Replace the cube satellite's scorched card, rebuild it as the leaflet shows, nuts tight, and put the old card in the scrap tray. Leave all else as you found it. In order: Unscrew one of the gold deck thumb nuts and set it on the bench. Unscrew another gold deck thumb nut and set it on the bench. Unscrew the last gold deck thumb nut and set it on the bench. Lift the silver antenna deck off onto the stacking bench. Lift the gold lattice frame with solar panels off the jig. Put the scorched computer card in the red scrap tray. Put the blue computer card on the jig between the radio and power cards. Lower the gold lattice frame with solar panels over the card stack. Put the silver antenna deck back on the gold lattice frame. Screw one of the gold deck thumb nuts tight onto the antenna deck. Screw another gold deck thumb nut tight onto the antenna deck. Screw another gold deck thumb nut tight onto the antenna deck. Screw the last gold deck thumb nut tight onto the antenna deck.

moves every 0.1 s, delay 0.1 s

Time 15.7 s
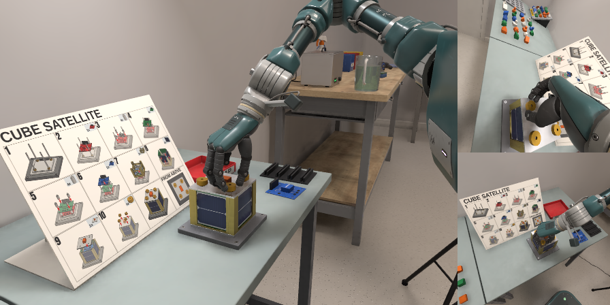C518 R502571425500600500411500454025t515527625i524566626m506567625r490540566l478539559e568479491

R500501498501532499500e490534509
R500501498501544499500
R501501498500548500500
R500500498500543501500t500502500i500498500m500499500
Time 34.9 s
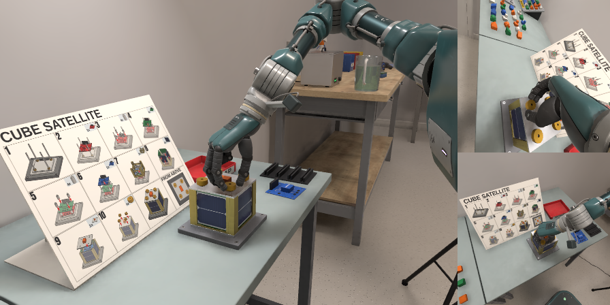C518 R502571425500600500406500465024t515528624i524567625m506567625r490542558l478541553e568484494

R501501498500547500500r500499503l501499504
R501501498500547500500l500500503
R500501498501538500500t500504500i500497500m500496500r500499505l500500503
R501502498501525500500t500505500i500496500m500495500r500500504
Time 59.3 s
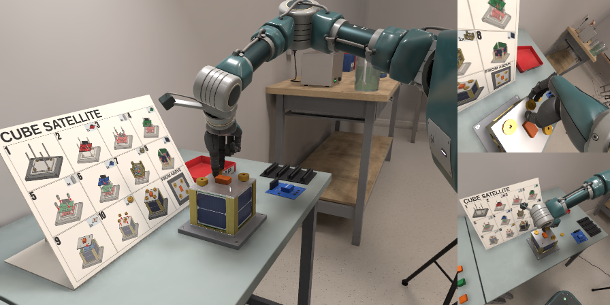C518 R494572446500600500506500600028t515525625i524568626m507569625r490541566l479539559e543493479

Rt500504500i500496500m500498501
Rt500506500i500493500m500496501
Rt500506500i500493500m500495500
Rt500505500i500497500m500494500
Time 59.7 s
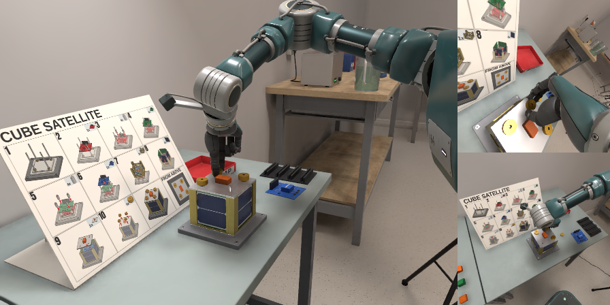C518 R494572447500600500506500600020t515529625i524564626m507566626r490541566l479539559e543493479

Rt500503499i499497499m499498499
Rt500508497i499495498m499497498r500500498l500501498
Rt501510497i499494498m499496498r500500497l501500497
Rt501509497r500500497l501501497
Rt501510497i499493498m500495498r500500497l501501498
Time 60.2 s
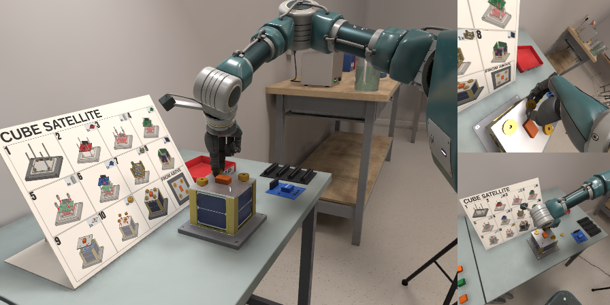C518 R494572447500600500506500600017t515531624i524563626m506564625r490541563l479539557e543493479

Rr500500497l501500498
Ri498493498l500500498
Rm500496499r500500497l500500498
R501499499500492500500
R501499499500479500500r500501497l500501498
R501499499500466501500e516493514
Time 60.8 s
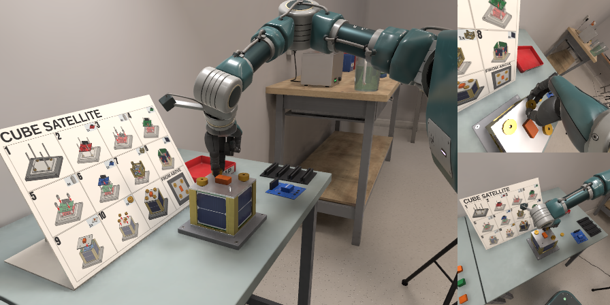C518 R494572447500600500503500600016t515531624i524563626m506563625r490540559l479540554e544493479

R501499499500457501500
R501499499500452500500t499510498r500501499l500501499e530494525
R501500500500450500500
R501500500500450501500t499512497i499492498r500501499e540502530
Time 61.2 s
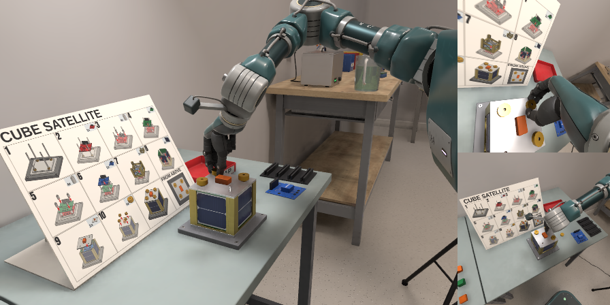C518 R495572447500600500450501586017t516531624i524563626m506563625r490542557l478541552e553490487

R502500500500450501500t500514496i499491498m500495498r499501499e544514533
R501500500500450501500i499491497
R501500501500450501500i498491497
R501500501500453501500
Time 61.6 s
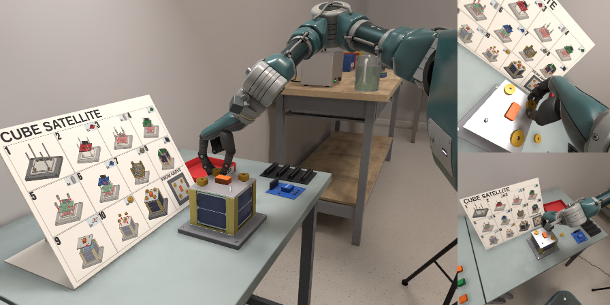C518 R495572447500600500406500534016t515532624i525562626m506563625r490543556l478542551e569494498

R500500501500458500500
R500500501500463500500
R500500501500466500500
R499500501499468501500e507512505
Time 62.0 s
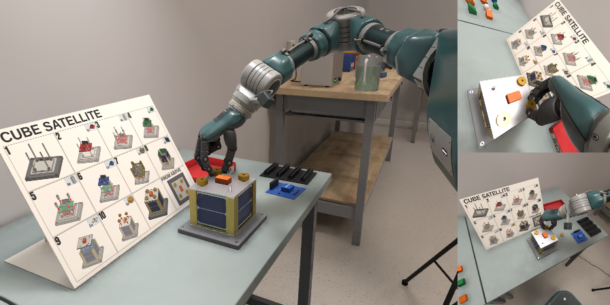C518 R495572447501600501404501474016t515532624i524562626m506563625r489543556l478542551e579496503

R499500501499469501500e504525506
R499500502500468500500e501532506
R499500502500466500500
Rt499507498i499495498m500497499
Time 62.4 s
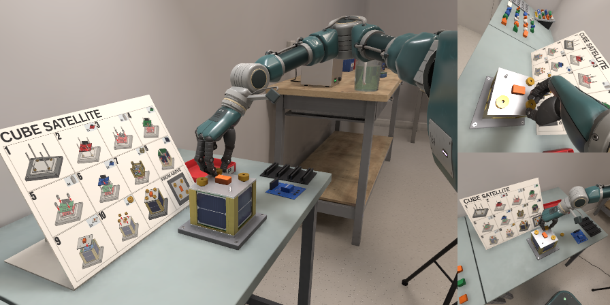C518 R495572447500600501425500434016t516532624i524563626m506563625r489543556l478542551e580503505

R500499500499506500500t499499500i500499500m500499500
R501499500500528499500t499499500i499500500m500501500
R501499499500535499500t499498500i499500500m500502500
R501499499499536499500t499497500i499501500m500502500e505496501
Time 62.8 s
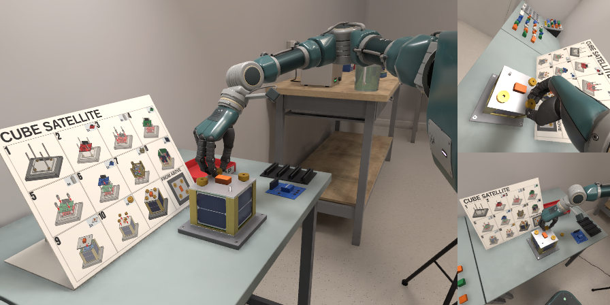C518 R495572448500600500426500433018t516531624i525565626m506564626r489543556l478542551e581504505

R501498498500536500500t500497500i500501499m500503500e502507502
R501499498500538500500t500497500i500501499m500502500
R500498498500540500500
R500498497500545500500
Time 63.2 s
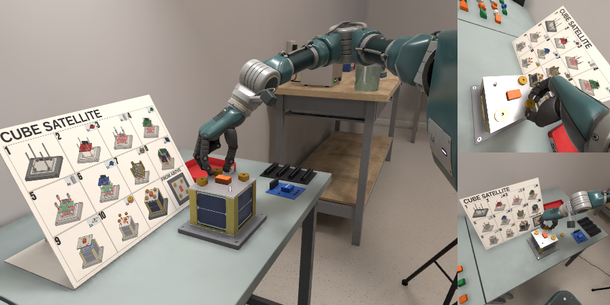C518 R495572448500600500403500477024t515528624i524567626m506567625r489543556l478542551e581505505

R500498497500551500500r500500503l501498502e466498486
R500500497500556500500r500499504l500499503
R500500497501558499500r500498507l500498506e449496473
R500500497501558499500m501500500
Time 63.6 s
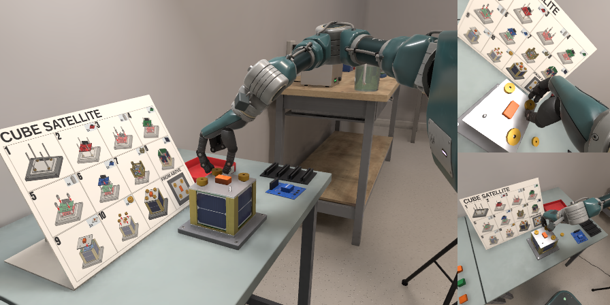C518 R495571447500600499410500544025t515527624i524567626m506567625r490542559l478540553e569505500

R500499497501558499500r500501503l500500503e452501466
R501500498500555499500r500500502l501500502e461500469
R501500498500547499500e469487470
R501501498500536499500t501505500i499494500m500495500r500499502l501499502e478482475
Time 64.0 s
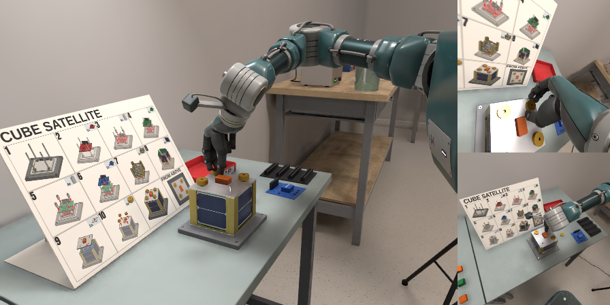C518 R494571447499600499468500595025t514527624i524567626m507567625r490541564l478540558e550505488

R501501498501524499500e486484482
R501501498500513499500i500494500m500495500
R501500498500505499500t500502499i500499499m500498499
Rt500507498i499497499m499495498r500500498l500501498
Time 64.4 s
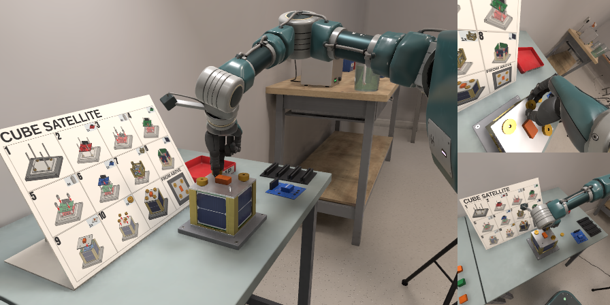C518 R494571447499600500505500600019t515530625i524563626m507564626r490540566l479539560e544499481

Rt501513496i499494498m499493497r500500497l501500497
Rt501513496m499492496l501500497
R502500499500498500500t501513496i499493497m500491496r500500497l501501497
R502500499500488500500i499493498r500500497l501501497
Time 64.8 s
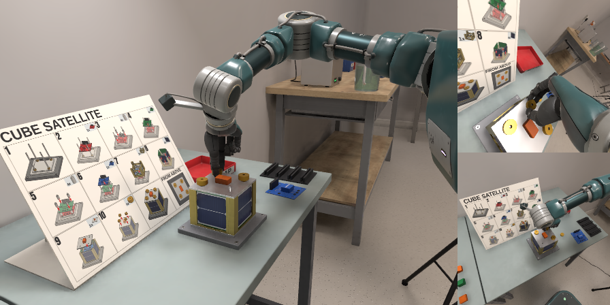C518 R494572446500600500506500600017t515532624i524563625m506564626r490540563l479539557e543499481

R501500499500474500500e512494511
R501500500500461500500r500501497l500500498
R501500500500454500500
R502500500500451500500r500501497l500500498e535496529
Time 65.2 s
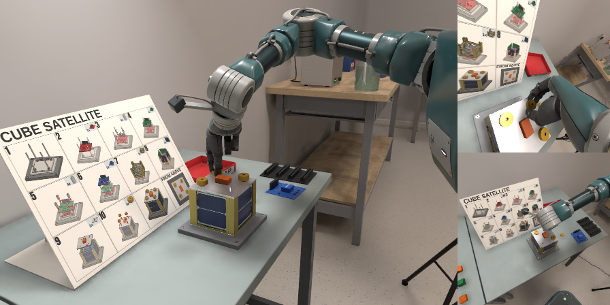C518 R494572446500600500475500597016t516531624i524562625m506563625r490541560l479540554e548497485

R501500500500450501500
R501500500500449501500e543501529
R501500501500449501500t499513496m499493498r500501498l500501499
R501500501500450500500
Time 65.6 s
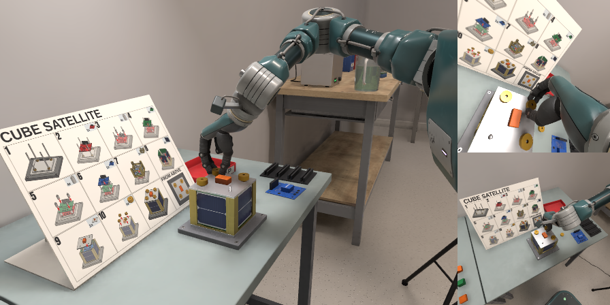C518 R495572447500600500419500559016t516531624i524562625m506563625r490541557l479540552e563497496

R501500501500450501500e539505518
R501500501500454501500
R501500501500459501500
R500501501500463500500
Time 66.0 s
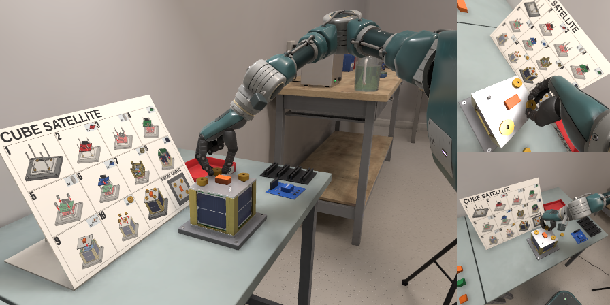C518 R495572447500600500400501494016t517532624i524562625m506563625r490542556l478541551e577498503

R500500502500465501500
R499500502500467501500e505515505
R499500502500467500500t498512497r500501500l500501500e501525505
R499500502500465500500
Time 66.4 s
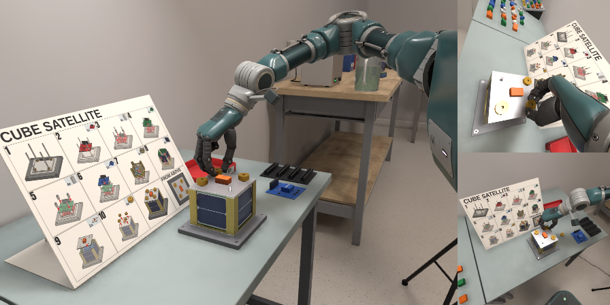C518 R495572447500600501415500447016t517531624i524562625m506563625r490542556l478541551e580500504

R499500501499472500500t498508498i499495499m500495498
R500500501499497500500t499502499i500498499m500499499r500499500l500499500
R500500501500522500500t500499500i500501500m500501500
R501499500500534500500t500498500m500501500
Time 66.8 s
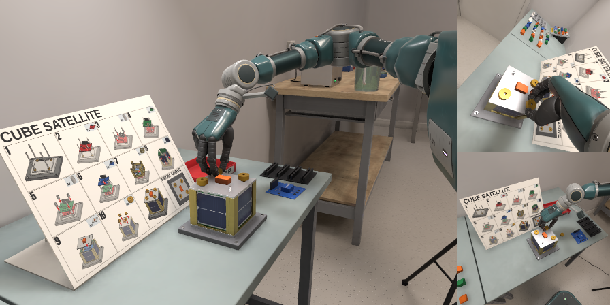C518 R495572447500600500436500423017t517531624i525563626m506564626r490543556l478541551e579506505

R501498499500536500500t500497500i499501500m500501500
R501498498500536499500m500502500e502502501
R501498498500537499500t500499500
R501499498500540500500
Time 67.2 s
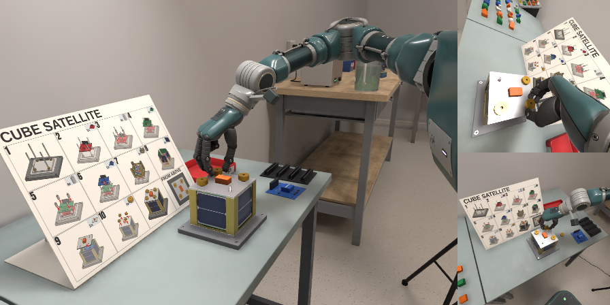C518 R495572447500600500408501461022t517529624i525566626m506565626r490542556l478541551e581503505

R500498498500543501500
R500499497500549500500i500499499
R500499498500554500500
R500499497501557500500e450495474
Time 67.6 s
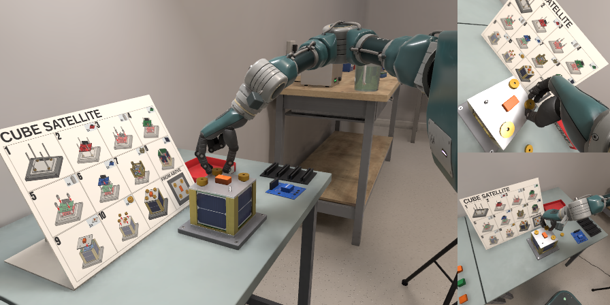C518 R495571447500600499402500520023t517528624i524566626m506566626r490542556l478541551e575505503

R500499497501558499500i500501500m500501500l501500501
R499499497500559499500e451499467
R500501498500557499500e458502468
R501501498501550499500t499500500r500499502l500500502e465492468
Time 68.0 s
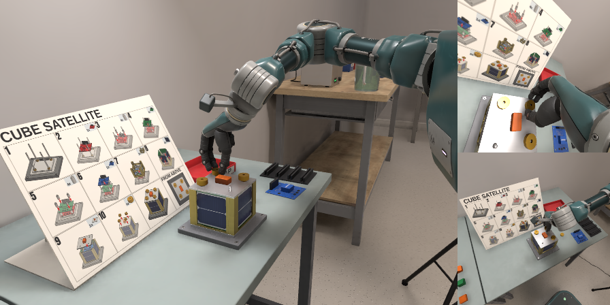C518 R494571447499600499446500584023t517528624i524566625m506567626r490542556l478541552e555504492

R501501498501540499500t498499500i499497500m501496499r500498510l501498508e475483473
R501500498500527499500i499496500m501494499e485483481
R501501499500516499500i500496500m500495500
Rt500501500i500501500m500499500e497497496
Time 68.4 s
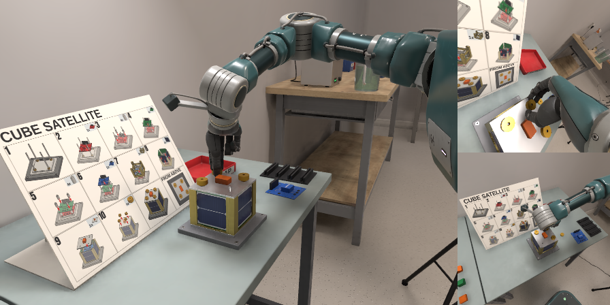C518 R494571447500600500500500600022t515528624i524564625m507565625r490540564l479539558e544499482

Rt500505499i500499499m500498499r500501499l500501499
R501499498500500500500t501510498i499497499m500496498r500500497l500500498
Rl501500497
Ri499495499m499495498r500500497l501500497
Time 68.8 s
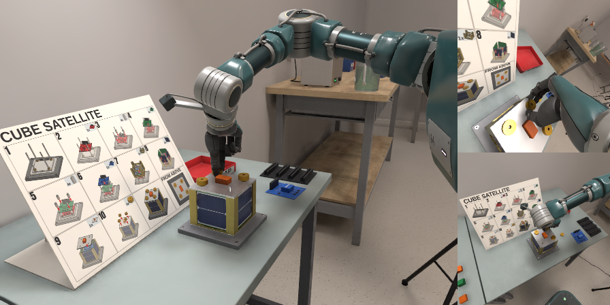C518 R495572447500600500506500600019t515530624i524564625m507564625r490540565l479539559e544498481

R500500499500491500500t500508498r500500497
R501500499500478500500t500509498i499495499m500494498r500500497l500500498
R501499499500465500500r500500497l500500498e517493515
R501500499500456500500l500500498
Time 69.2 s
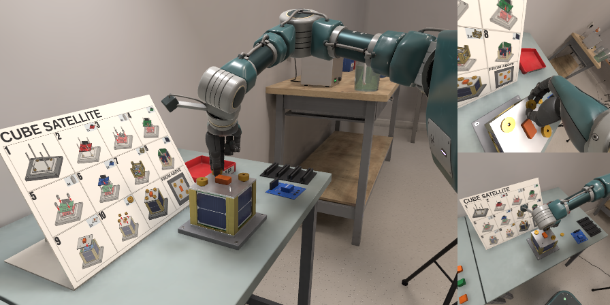C518 R494572447500600500493500600017t515531624i523563625m506563625r491540561l479539555e545498482

R501500499500451501500r500501497l500501498
R501500500500450501500t500510497i499495498l500501498e538498529
R501500500500450500500t500511497
R501500500500450500500t500512496i499494498m500494497r499501499l500501499
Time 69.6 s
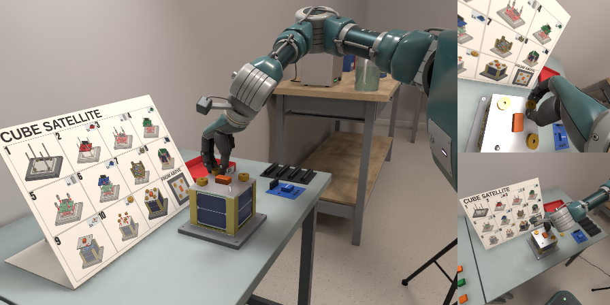C518 R495572447500600500434500575017t516530624i523562625m506563625r491541558l479540553e557496492

R501500500500450500500m500494498l500501499e544506526
R501500500500450501500r499501499
R501500500500453501500r500501499l500501499e532503514
R501500501499458501500
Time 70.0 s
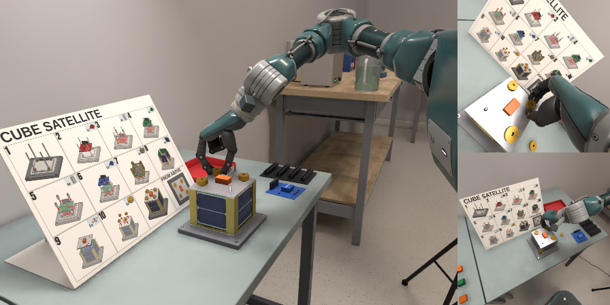C518 R495572447501600501401501515017t516531624i523563625m506563625r490542557l478541551e573497501

R501500501499462500500
R500500501500465500500
R500500501500466500500e503512503
R500500501500467500500e502524505
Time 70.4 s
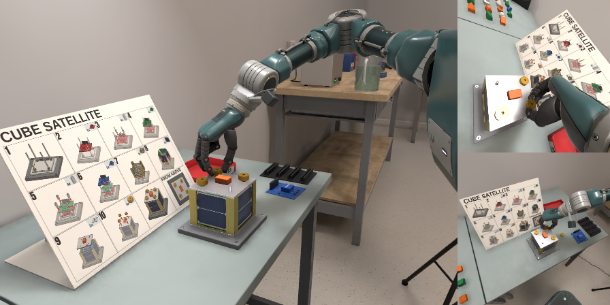C518 R495572447500600501408500460017t516531623i523563625m506563625r490542556l478542551e580497504

R500500501499466500500t498511497r500501500
R500500501499467500500t498509498i499494499m500494498
R500499500499489500500t499503499i500497499m500498499
R500499500500516499500t500499500i500500499m500501500r500499500
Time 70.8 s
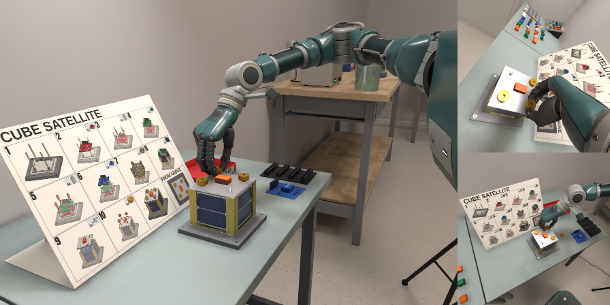C518 R495572447499600500437500423017t517532624i524564625m506563625r490543556l478542551e579505505

R501499500500533499500t500499500i500501500
R501499499500536499500t500498500i499501500m500501500
R502499498499536499500e504500501
R501498498500537499500
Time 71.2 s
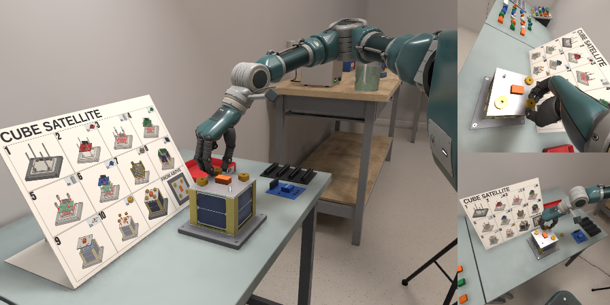C518 R495572448500600500415500447021t517530624i524567626m507565626r490542556l478542551e581502505

R501498498500539500500
R500498498500541500500
R500499497500547500500
R500499498500553500500
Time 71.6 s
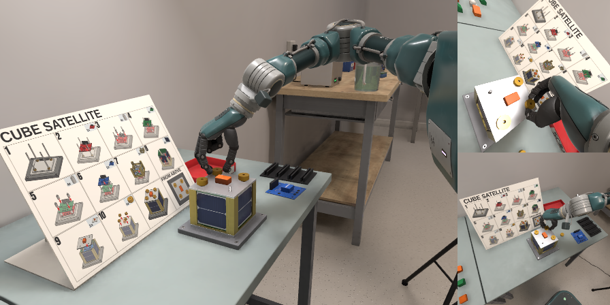C518 R495571447500600500400500497022t516529624i524567625m507565626r490542556l478542551e578503504

R500499497501557500500i500498500
R500500497501558499500i500499500e449498472
R500500497501558499500t500501500
R500500497500558499500e456502468
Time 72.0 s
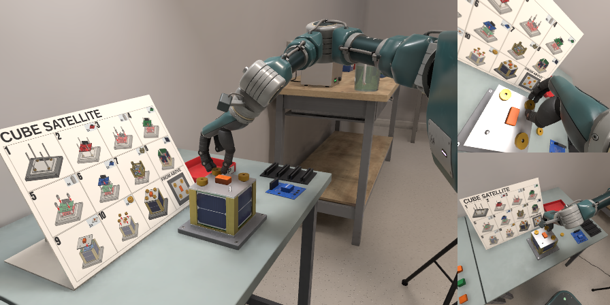C518 R495571447500600499426500567022t516528624i523565625m507565626r490542556l478542551e561503496

R501501498500552499500e465494470
R501501498500544499500t499498500i500499500m500498499r500499507l501498506e472483470
R501500498501531499500i500496500m500495499r500498510l501497509e482482478
R501500498501519499500m500495500e489488485
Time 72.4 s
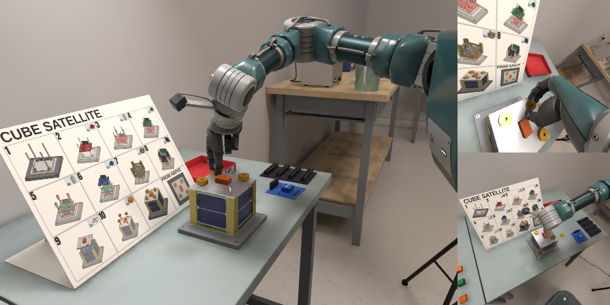C518 R494571447499600500488500599022t516528624i523565625m507565625r490541558l478541552e546501484

R501501499500509499500t499501500i500500499m500499500
Rt500507499i500498499m499497498r500501499l500500499
Rt501512497i499496498m499495497r500500497l500500497
Rt501512497i499495499m499494497l501500497
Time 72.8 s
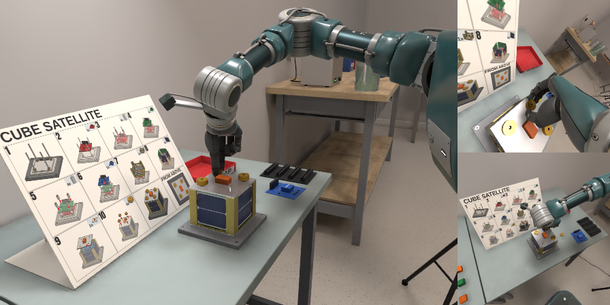C518 R494572447500600500506500600020t515529624i524563625m506564625r490540565l479539559e544498480

Rt501511497i499494499m500494498r500500497l501501497
R501499498500495500500r500500497
R501500499500482500500m500494498r500500497l500500498
R501500499500469501500i499493498r500500497l500500498e516493515
